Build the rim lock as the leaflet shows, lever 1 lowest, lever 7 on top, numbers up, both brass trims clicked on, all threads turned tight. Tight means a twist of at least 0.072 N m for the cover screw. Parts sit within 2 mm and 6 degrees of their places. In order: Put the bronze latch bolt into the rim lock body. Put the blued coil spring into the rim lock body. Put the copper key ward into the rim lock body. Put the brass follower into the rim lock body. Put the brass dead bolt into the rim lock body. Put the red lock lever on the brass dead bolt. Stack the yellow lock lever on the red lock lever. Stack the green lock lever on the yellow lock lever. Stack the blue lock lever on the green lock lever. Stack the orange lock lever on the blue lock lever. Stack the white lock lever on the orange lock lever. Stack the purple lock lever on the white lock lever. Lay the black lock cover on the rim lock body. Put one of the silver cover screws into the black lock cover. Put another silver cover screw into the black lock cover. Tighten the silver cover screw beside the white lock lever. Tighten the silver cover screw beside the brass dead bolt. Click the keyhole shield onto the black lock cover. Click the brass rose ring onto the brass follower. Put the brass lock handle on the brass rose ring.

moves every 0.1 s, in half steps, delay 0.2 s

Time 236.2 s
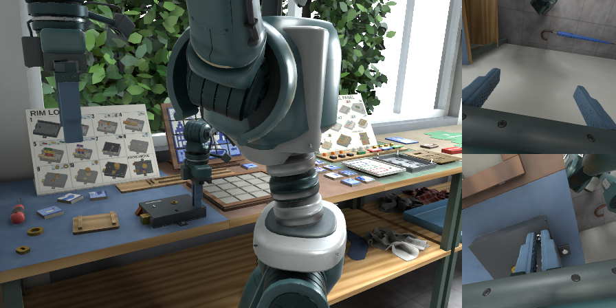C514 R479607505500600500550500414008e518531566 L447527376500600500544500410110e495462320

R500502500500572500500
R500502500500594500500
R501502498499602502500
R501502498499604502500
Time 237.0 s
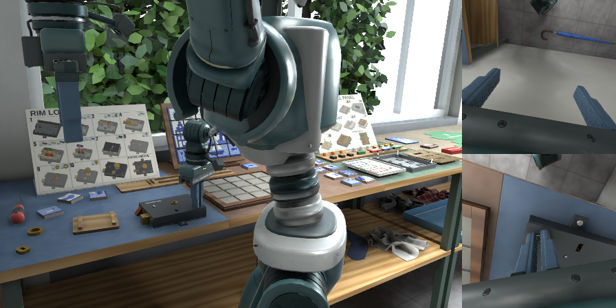C514 R479607505500600501429500430008e521535565 L447527376500600500544500410110e495462320

R500502496500604500500
R500502496500604500500e501508498
R500502496499606502500
R500502496499606502500
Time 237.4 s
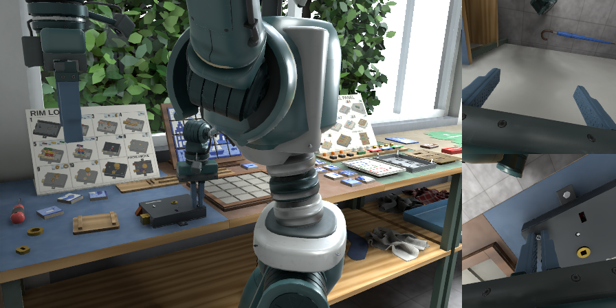C514 R479607505501600501400501499008e522537564 L447527376500600500544500410110e495462320

R500502496499606502500
R497502496499606502500
R497502496499604502500
R497502496498604504500
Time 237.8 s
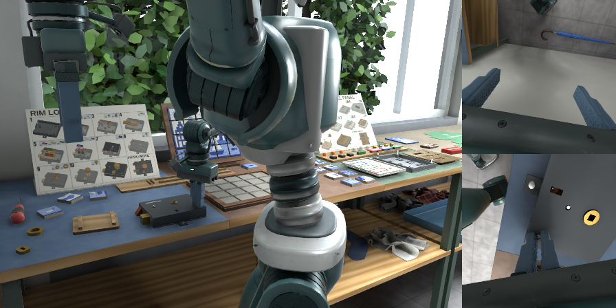C514 R479607505501600501421501562008e524539564 L448527376500600500544500410110e495462320

R497502496498606504500
R497502496499604502500
R496502498499604502500
R496502498501604503500
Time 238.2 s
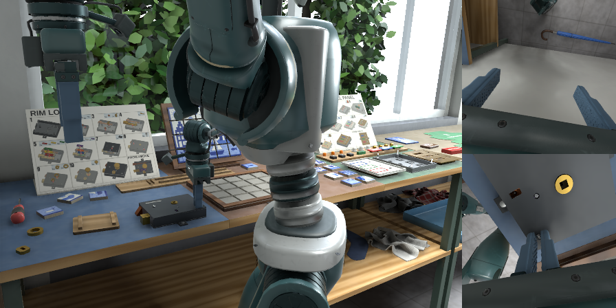C514 R479607505501600500487500599008e526541563 L448527376500600500544500410110e495462320

R496502498501606503500e504510495
R496502498499606502500
R496502498499604502500
R497502501499602502500
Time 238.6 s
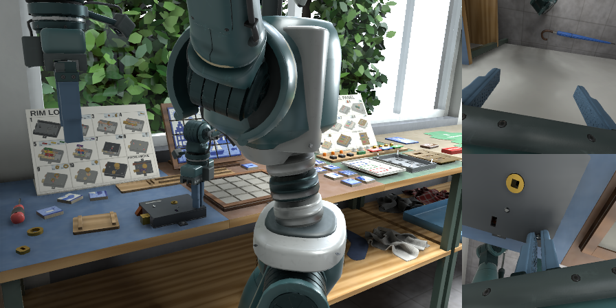C514 R479607505500600499559500580008e528543562 L447527376500600500544500410110e495462320

R498502499499588502500
R498502499500566500500
R498502499500538500500
hold
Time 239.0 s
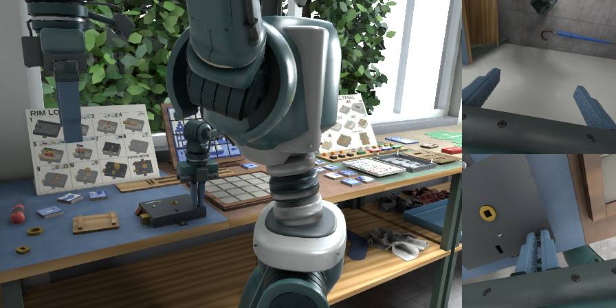C514 R479607505500600499595500531008e530546560 L447527376500600500544500410110e495462320

hold
R498502499500524500500
R498502499500548500500
R497502501501570503500
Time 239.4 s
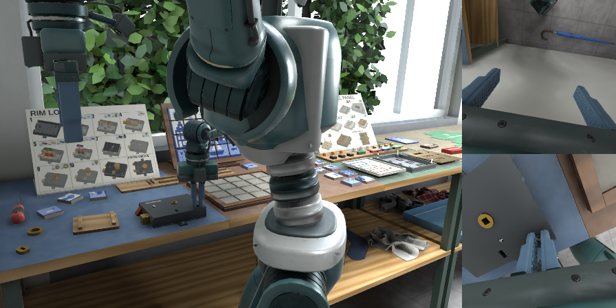C514 R479607505500600499599500515008e530547560 L447527376500600500544500410110e495462320

R499502502501586503500
R500502500500578500500
R500502500500560500500
R500502500500534500500
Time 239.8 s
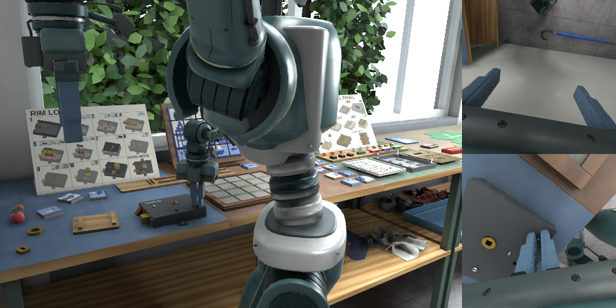C514 R479607505500600500594500467008e532550558 L447527376500600500544500410110e495462320

hold
hold
R500502500500502500510
R500502500500502500506
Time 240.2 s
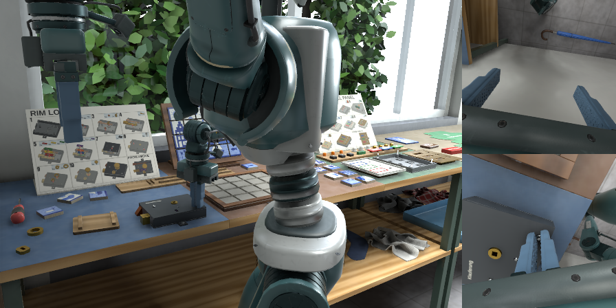C514 R479607505500600500589500454008e533551558 L447527376500600500544500410110e495462320

hold
hold
hold
hold
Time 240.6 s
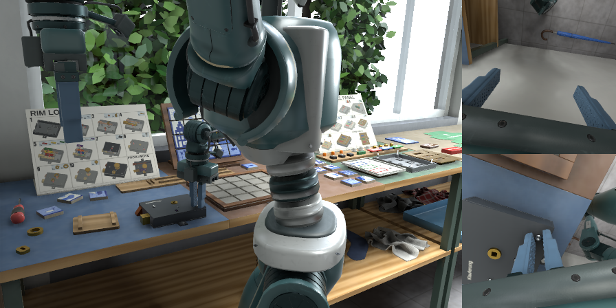C514 R479607505500600500589500454014e533551558 L447527376500600500544500410110e495462320

R498482499
R495466497499502502526
R470464484496502503500e469508494
R445476467494502504500e448530480
R422488454491502505500
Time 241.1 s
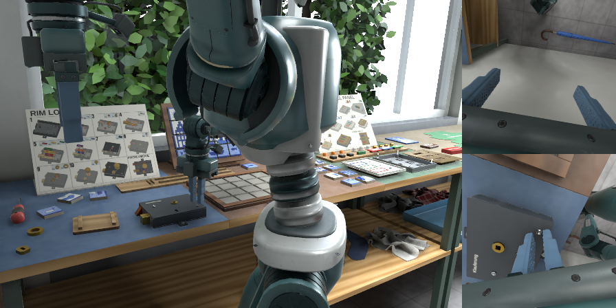C514 R477602503499600499588500453022e530551558 L448527376500600500544500410110e495462320

R407496445488502506500
R402500440488502506500
R400500439488502507500
R399500441488502507500
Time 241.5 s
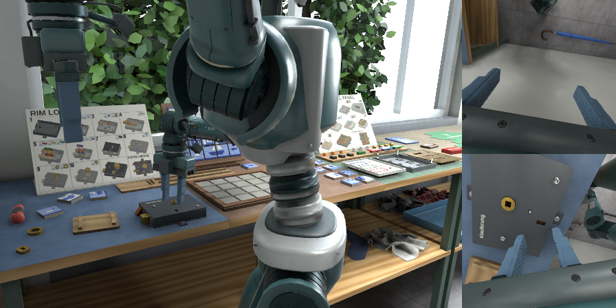C514 R457600492495600491588500452040e513561548 L447527376500600500544500410110e495462320

R399498441488502507500
R399498441488502507500
R401500442488502507500
R399500441487502509500
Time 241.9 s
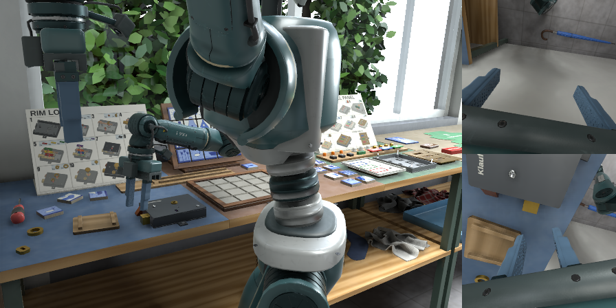C514 R435600480490598482587500451040e497566535 L447527376500600500544500410110e495462320

R401500442487502509500
R399500441488502507500
R399498441489502508500
R401498442489502510500
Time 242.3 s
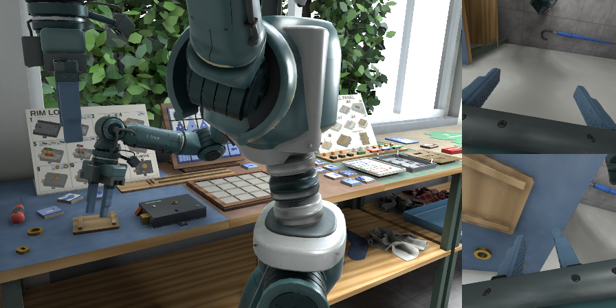C514 R413600467485595473587500450040e482564522 L447527376500600500544500410110e495462320

R403500443487502509500
R406504447488502507500
R418508454490502506500
R440520467493502506500
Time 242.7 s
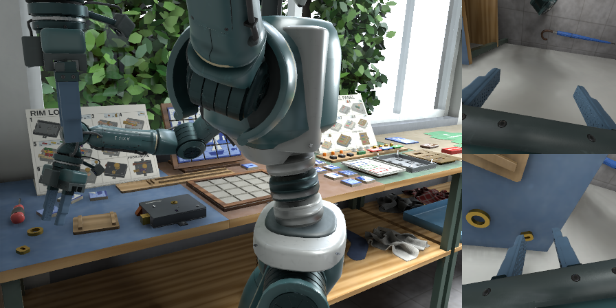C514 R391600455480592466586500449040e469558507 L447527376500600500544500410110e495462320

R465534481496502505500
R483538494
R492534498
R497520501
